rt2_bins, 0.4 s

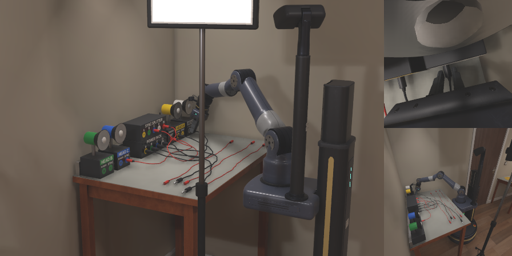R 652 -356 834, 37 1 -93, 2 -100 0, 21. Base. Camera -654 2156 1563, 45 -86 -25, -89 -46 0

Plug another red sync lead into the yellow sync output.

0 126 134 149 128 129 129 189 128 128 128
